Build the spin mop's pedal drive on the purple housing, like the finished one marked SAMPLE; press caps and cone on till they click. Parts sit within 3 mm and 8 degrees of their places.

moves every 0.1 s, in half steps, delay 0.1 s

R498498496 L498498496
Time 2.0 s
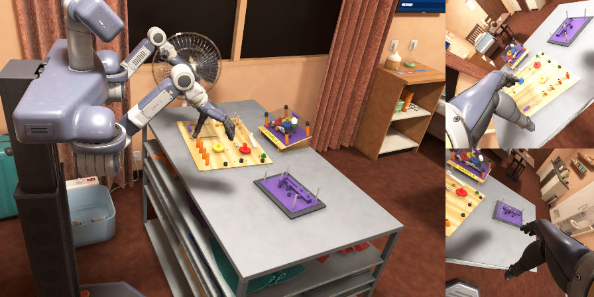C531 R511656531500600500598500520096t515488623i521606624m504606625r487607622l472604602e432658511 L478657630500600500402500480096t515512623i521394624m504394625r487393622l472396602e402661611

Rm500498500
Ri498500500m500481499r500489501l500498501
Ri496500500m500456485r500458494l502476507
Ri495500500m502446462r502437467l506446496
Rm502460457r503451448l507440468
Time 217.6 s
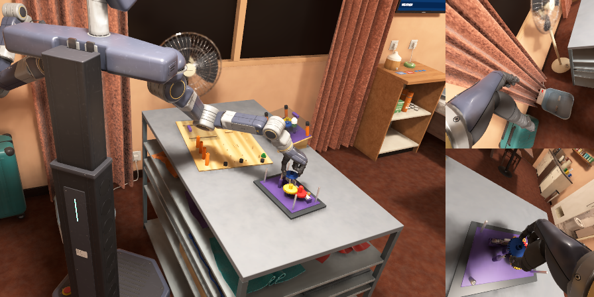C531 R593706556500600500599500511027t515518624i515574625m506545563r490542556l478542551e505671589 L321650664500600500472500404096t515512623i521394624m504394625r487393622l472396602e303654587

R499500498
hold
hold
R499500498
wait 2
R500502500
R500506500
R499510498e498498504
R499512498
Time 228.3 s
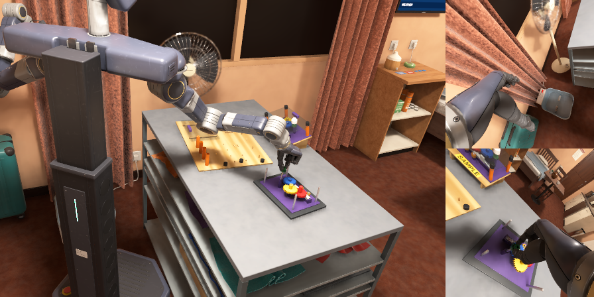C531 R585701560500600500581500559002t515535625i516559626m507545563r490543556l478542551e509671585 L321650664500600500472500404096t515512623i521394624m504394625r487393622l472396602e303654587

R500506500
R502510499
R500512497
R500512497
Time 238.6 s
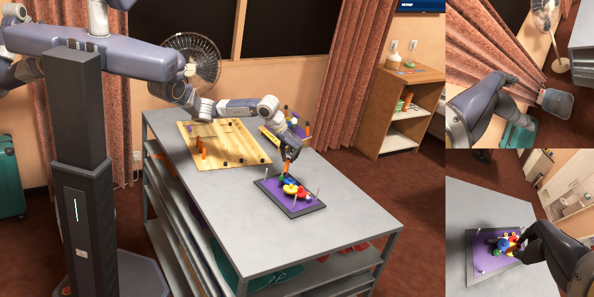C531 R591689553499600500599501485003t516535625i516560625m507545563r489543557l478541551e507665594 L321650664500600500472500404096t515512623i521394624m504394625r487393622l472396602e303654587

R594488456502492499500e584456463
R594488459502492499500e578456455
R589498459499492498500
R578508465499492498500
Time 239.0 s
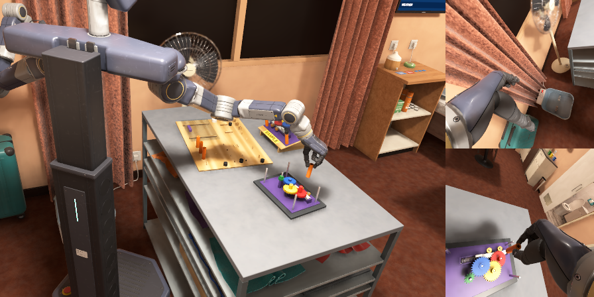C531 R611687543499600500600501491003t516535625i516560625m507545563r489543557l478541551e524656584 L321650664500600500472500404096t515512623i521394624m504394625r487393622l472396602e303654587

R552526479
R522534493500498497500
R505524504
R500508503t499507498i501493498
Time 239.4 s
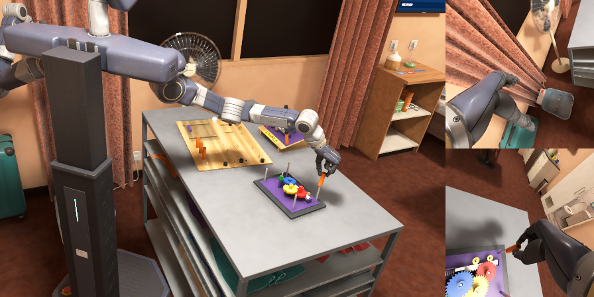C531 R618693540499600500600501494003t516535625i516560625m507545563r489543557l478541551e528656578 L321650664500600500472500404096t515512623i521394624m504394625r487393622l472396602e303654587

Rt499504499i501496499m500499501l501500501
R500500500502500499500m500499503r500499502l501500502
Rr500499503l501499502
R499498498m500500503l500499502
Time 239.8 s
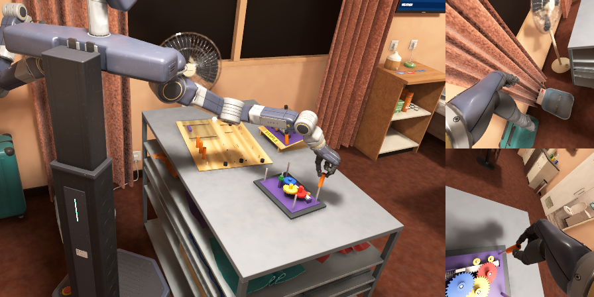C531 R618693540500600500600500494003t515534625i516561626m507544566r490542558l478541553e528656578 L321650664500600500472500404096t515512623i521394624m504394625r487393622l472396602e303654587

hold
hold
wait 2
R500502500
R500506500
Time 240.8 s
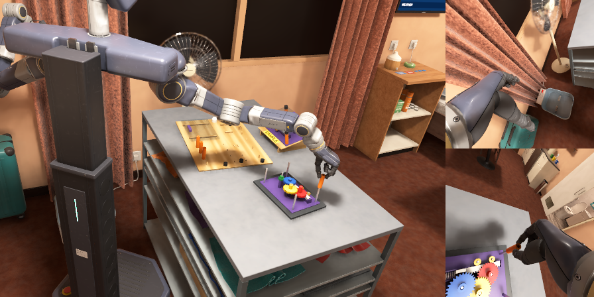C531 R619695541500600500600500494003t515534625i516561626m507544567r490542559l478540554e527657578 L321650664500600500472500404096t515512623i521394624m504394625r487393622l472396602e303654587

R499508498
hold
hold
hold
R499514498
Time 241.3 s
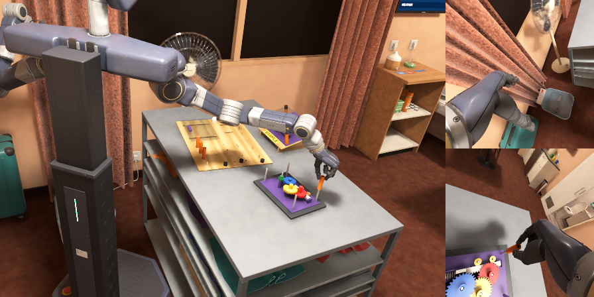C531 R619697541500600500600500494003t515534625i516561626m507544567r490542559l478540554e527657578 L321650664500600500472500404096t515512623i521394624m504394625r487393622l472396602e303654587

R500528497
R499536496
R499538498e494510499
R499540498
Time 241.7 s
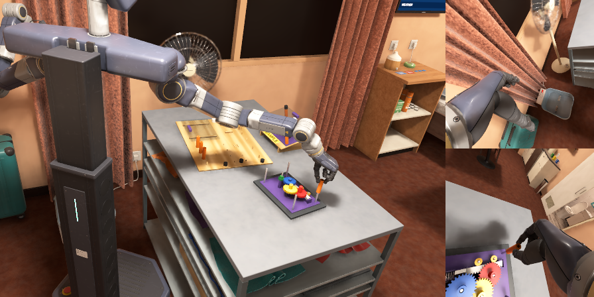C531 R619703541500600500600500493003t515534625i516561626m507544567r490542559l478540554e526660577 L321650664500600500472500404096t515512623i521394624m504394625r487393622l472396602e303654587

R500538500
R499536498t501505499i500496499m500500501r500499501l501500501
R499530498
R500516500
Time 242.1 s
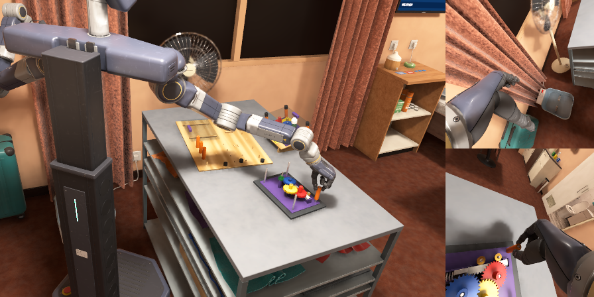C531 R618711541500600500600500493003t515534625i516561625m507544568r490541560l478540555e525663576 L321650664500600500472500404096t515512623i521394624m504394625r487393622l472396602e303654587

hold
hold
Rt501504499i500497499
Rt500501500i500499500
R500500497t500499500i500501500
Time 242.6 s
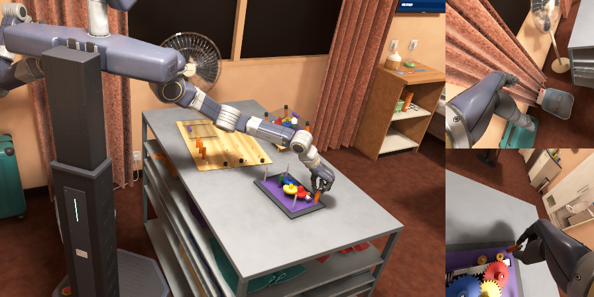C531 R618712541500600500600500493004t515534625i515561626m507544568r490541560l478540555e525663576 L321650664500600500472500404096t515512623i521394624m504394625r487393622l472396602e303654587

Rt500498500i500502500
Rt500497500i500503500
R499498498t500496500i499505500
Rt500496500i499503500m500500502r500500502l500500502
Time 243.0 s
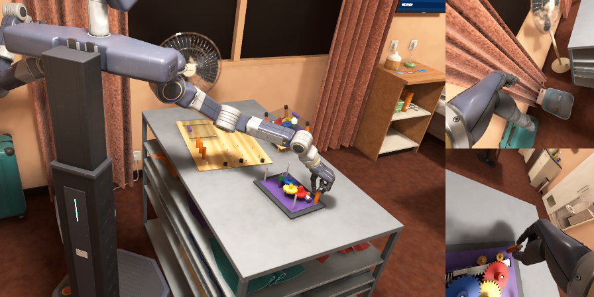C531 R619712541500600500600500494008t515531625i515563626m507544568r490541560l478540555e525663576 L321650664500600500472500404096t515512623i521394624m504394625r487393622l472396602e303654587

Rt500497499r500499503l500499503
Rt500499499m499500502r500499504
Rm499500502r500500502l501499502
Rr500500502
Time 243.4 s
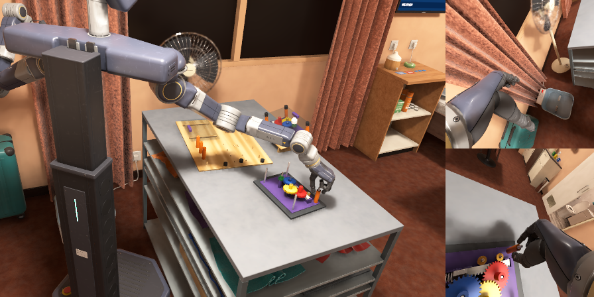C531 R619712541500600500600500494012t515528624i515566626m506544571r490540564l478539558e525663576 L321650664500600500472500404096t515512623i521394624m504394625r487393622l472396602e303654587

Rm500500502l501500501
Rm500500502l500500501
Rm500500502r500500501
Rm500500502
R499494498t500498500i500502500
R496468501
R488442504500502500500t500499500i500501500
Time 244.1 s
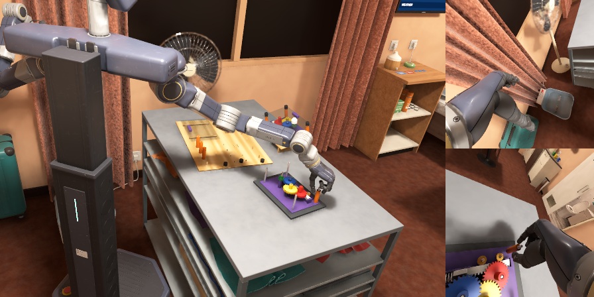C531 R618710541500600500600500493014t515526624i515567626m506544574r490540566l478539560e525662576 L321650663500600500472500404096t515512623i521394624m504394625r487393622l472396602e303654587

R457448522500506500500e472500543
R425472540500510500500e441518561
R409490552501512502500e421530561
R405496553501512502500e412534552
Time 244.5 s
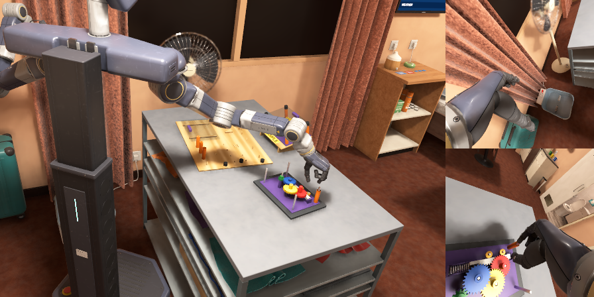C531 R608702547501600500599499488014t515526624i515567626m506544574r490540566l478539560e514665587 L321650663500600500472500404096t515512623i521394624m504394625r487393622l472396602e303654587

R405498550500512503500e407534546
R407500549500512503500e404530538
R405500550501512502500e398526530
R405498550501512502500e395522523
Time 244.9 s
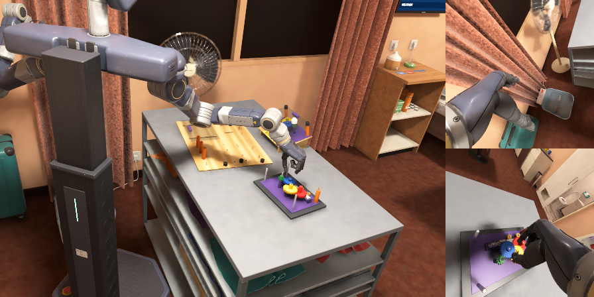C531 R587702559501600500598499479014t515526624i515567626m506544574r490540566l478539560e492672596 L321650664500600500472500404096t515512623i521394624m504394625r487393622l472396602e303654587

R406498551500512503500e393518514
R406500551500512503500e393514507
R406500551500514503500e391508501
R408500550500514503500e392502492
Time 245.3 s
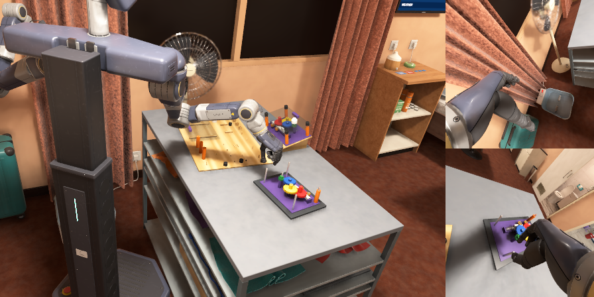C531 R567701570501600500596499470014t515526624i515567626m506544574r490540566l478539560e468675597 L321650664500600500472500404096t515512623i521394624m504394625r487393622l472396602e303654587

R408500550501512502500e393496487
R408500550501512502500
R406500551500512503500
R406500551500512503500
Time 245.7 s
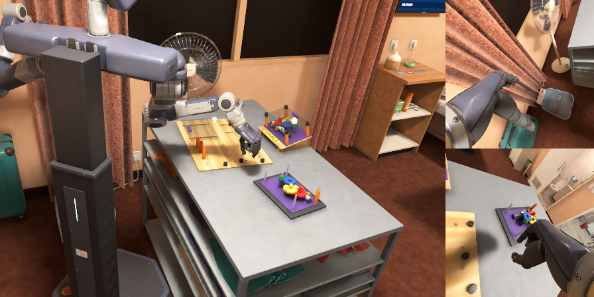C531 R547701582501600500592499461014t515526624i515567626m506544574r490540566l478539560e445674592 L321650664500600500472500404096t515512623i521394624m504394625r487393622l472396602e303654587

R408500550500514503500
R408498550500514503500
R408500550500512503500
R409500552501512502500e435470466
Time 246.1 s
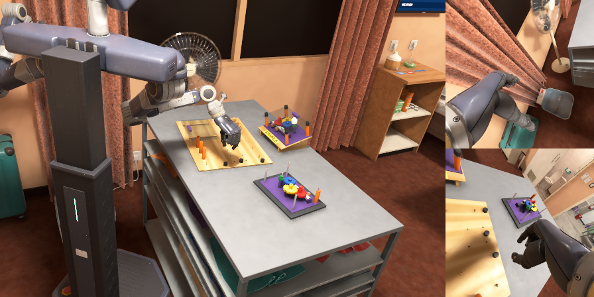C531 R526700593500600500588500453014t515526624i515567626m506544574r490540566l478539560e428670584 L321650664500600500472500404096t515512623i521394624m504394625r487393622l472396602e303654587

R411504551501512502500e445470469
R420508546498510501500e457476472
R445522530498508501500
R472532516
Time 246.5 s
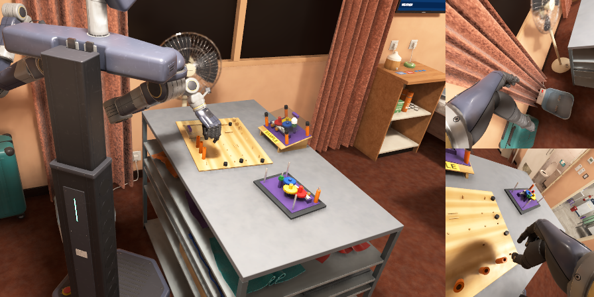C531 R508701603501600500584499446014t515526624i515567626m506544574r490540566l478539560e418665578 L321650664500600500472500404096t515512623i521394624m504394625r487393622l472396602e303654587

R491524504
hold
hold
R500500497
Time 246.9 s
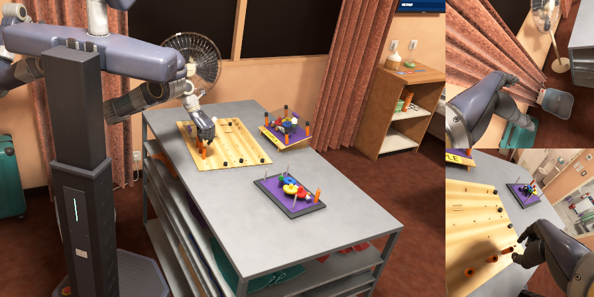C531 R506705605500600500583500445014t515526624i515567626m506544574r490540566l478539560e418666576 L321650664500600500472500404096t515512623i521394624m504394625r487393622l472396602e303654587

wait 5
R503500498
hold
hold
hold
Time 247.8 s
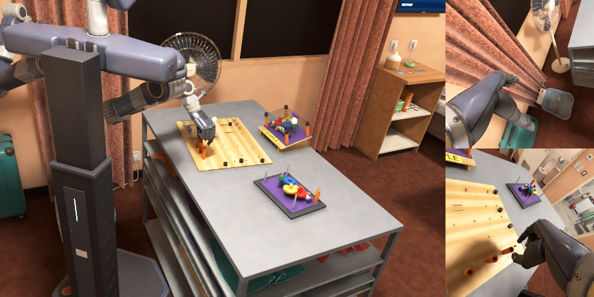C531 R506705605500600500583500445014t515526624i515567626m506544574r490540566l478539560e418666576 L321650664500600500472500404096t515512623i521394624m504394625r487393622l472396602e303654587

R503522498
R505544496
R505546496
R500534497
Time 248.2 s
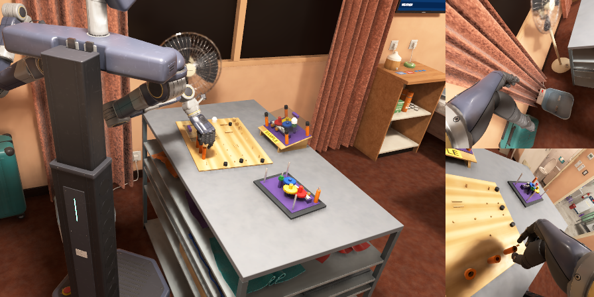C531 R506713605500600500583500445014t515526624i515567626m506544574r490540566l478539560e419668574 L321650664500600500472500404096t515512623i521394624m504394625r487393622l472396602e303654587

R500518497
hold
R502500499
hold
Rt500504500i500495500
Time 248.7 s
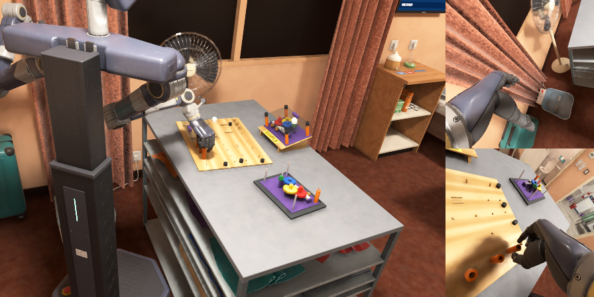C531 R506715605500600500583500445014t515526624i515567626m506544574r490540566l478539560e420669574 L321650664500600500472500404096t515512623i521394624m504394625r487393622l472396602e303654587

Rt500505500i500494500
Rt500505500i500494500
Rt500504500i501494500
Rt500504500i501494500
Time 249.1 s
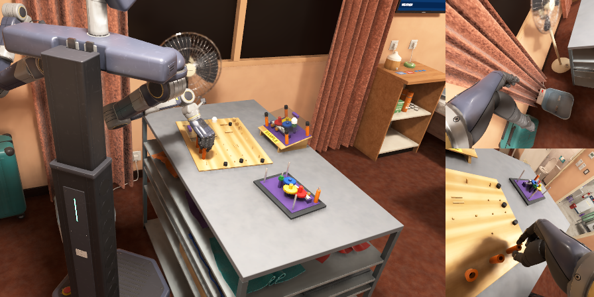C531 R506715605500600500583500445005t515532624i516560626m506544574r490540566l478539560e420669574 L321650664500600500472500404096t515512623i521394624m504394625r487393622l472396602e303654587

Rt501500500i500498500
Rt501504499i501495498m500500499r500500499
Rt501509497i501491496m500500497r500500497l501500497
hold
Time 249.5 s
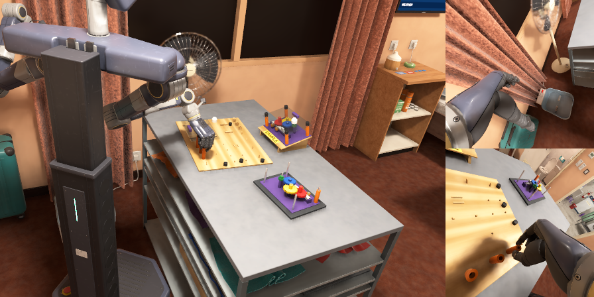C531 R506715605500600500583500445004t515532624i516558625m506544573r490540565l479539559e420669574 L321650664500600500472500404096t515512623i521394624m504394625r487393622l472396602e303654587

Rt500510497m500500497r500500497
Rt501508498i501493498m500500497r500500497l501501497
Rt501505499i501496499m500500497
Rm500500497r500501498l500501498
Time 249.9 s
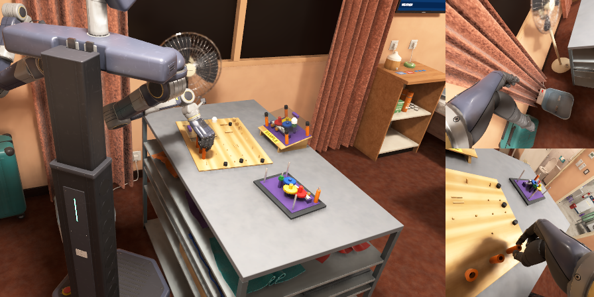C531 R506715605500600500583500445004t514532624i516558625m506544569r490540561l479540555e420669574 L321650664500600500472500404096t515512623i521394624m504394625r487393622l472396602e303654587

R500494497
R502468496
R509442496500498500500
R539438489500490500500e510488535
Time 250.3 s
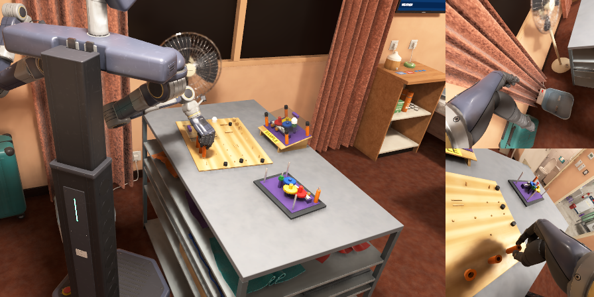C531 R507708605500600500584500445004t515532624i516558625m506544567r490541560l479540554e419668575 L321650664500600500472500404096t515512623i521394624m504394625r487393622l472396602e303654587

R571446478500482500500e529496546
R593460471501474502500
R605474470500470500500t502506499i500495499
R606480469502470499500t502507498i500494498m500500499r500501499
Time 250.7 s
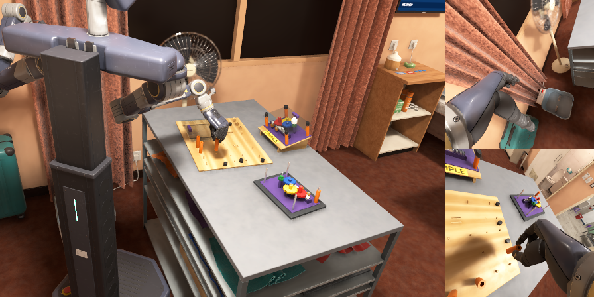C531 R525699600499600500592501461004t515532624i516559626m506544567r490541560l479540554e429669587 L321650664500600500472500404096t515512623i521394624m504394625r487393622l472396602e303654587

R605480470502472499500t502508498i501492498m500500498r500501498l500501499
R605480470502470499500m500500498l500501498
R605480470502470499500t501509497i501491497m500500497r500501498e602500551
R606480469502470499500r500501498l500501498e610494546
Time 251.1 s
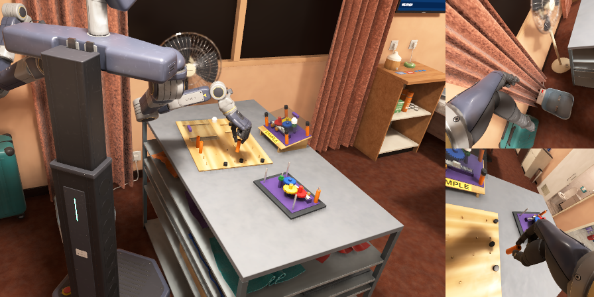C531 R548695593499600500598501482004t515533624i516558626m506544565r490542558l478541552e450670599 L321650664500600500472500404096t515512623i521394624m504394625r487393622l472396602e303654587

R608480471502470499500e619490537
R606482469502470499500e622486524
R605482470502470499500e622480514
R606480472500470497500e622474504
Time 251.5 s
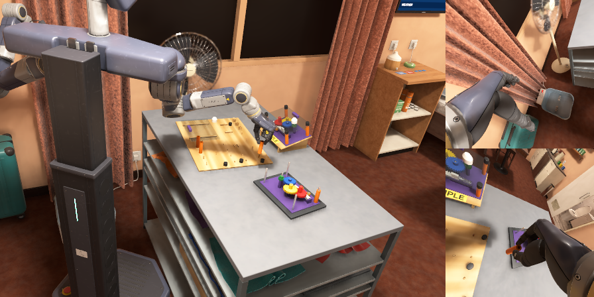C531 R571690587499600500600501504003t515533624i516558625m507544564r490543557l478542551e477666605 L321650664500600500472500404096t515512623i521394624m504394625r487393622l472396602e303654587

R606482472502470499500e621470493
R601488473502472499500e613470482
R593500474502474499500e597474473
R560520483502482499500
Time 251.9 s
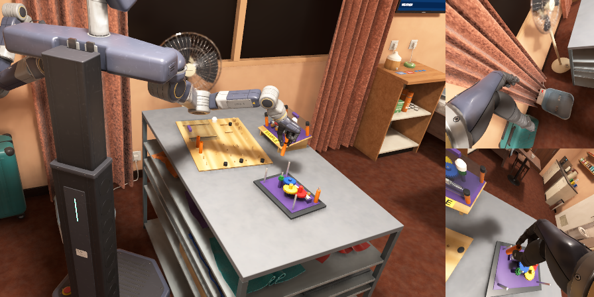C531 R594689580499600499597501526003t515533624i516558625m507544564r490543557l478542551e502660601 L321650664500600500472500404096t515512623i521394624m504394625r487393622l472396602e303654587

R527536493502492499500
R506528501
Rt502506499i501495499
R498500501t501504499i500496499m500500501r500500501l501499501
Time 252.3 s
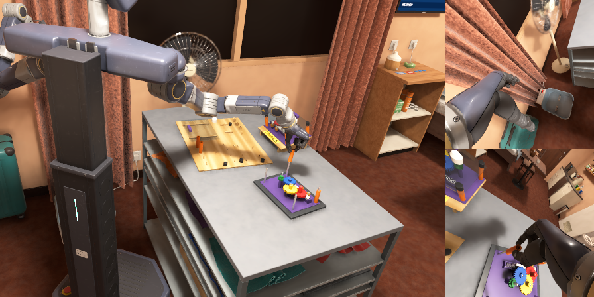C531 R596693580499600500596501528004t515533624i516558626m507544564r490543557l478542551e504661599 L321650664500600500472500404096t515512623i521394624m504394625r487393622l472396602e303654587

Rm500500503r500499502l501499502
Rr500499503l501499503
Rm500500503
hold
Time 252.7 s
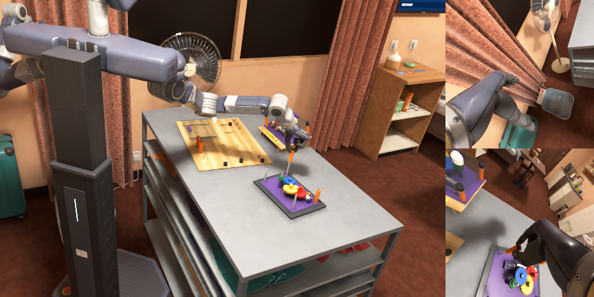C531 R596693580500600500596500528004t515532624i516559626m507544568r490542560l479541554e504661599 L321650664500600500472500404096t515512623i521394624m504394625r487393622l472396602e303654587

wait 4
R499500498
hold
hold
hold
R502502499
R503506500
R501510502
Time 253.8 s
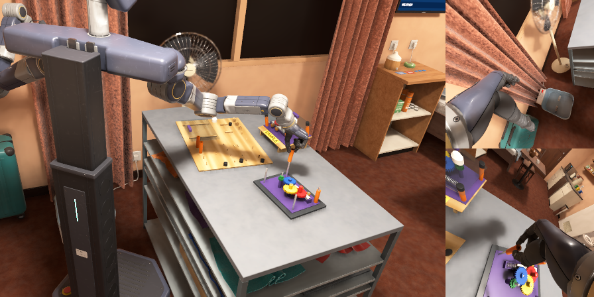C531 R596694581500600500596500528004t515532624i516559626m507544568r490542560l479541554e504661599 L321650664500600500472500404096t515512623i521394624m504394625r487393622l472396602e303654587

R500512500
R499512498
R500510497
R500506497
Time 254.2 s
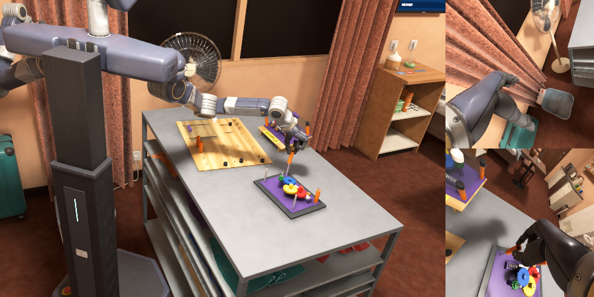C531 R596696581499600500596501528004t515532624i516559626m507544568r490542560l479541554e503663598 L321650664500600500472500404096t515512623i521394624m504394625r487393622l472396602e303654587

hold
hold
hold
R499514498
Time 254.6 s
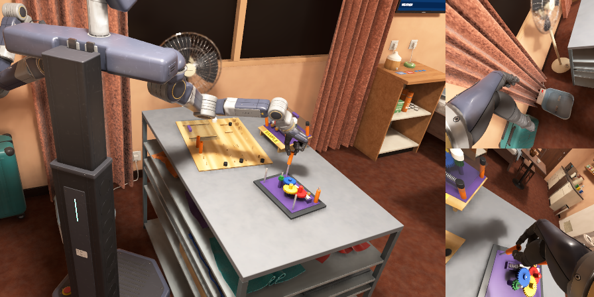C531 R596697581500600500596500528004t515532624i516559626m507544568r490542560l479541554e503663598 L321650664500600500472500404096t515512623i521394624m504394625r487393622l472396602e303654587

R499530498
R499538498
R502538499
R500540497e492510496
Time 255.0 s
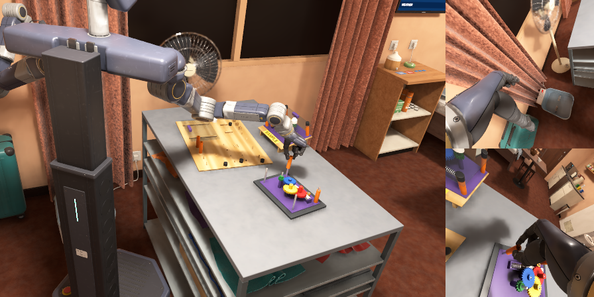C531 R596705581499600500596501528005t515531624i516558626m507544568r490542560l479541554e502666596 L321650664500600500472500404096t515512623i521394624m504394625r487393622l472396602e303654587

R500540497
R502536499
R502528499
R502516499
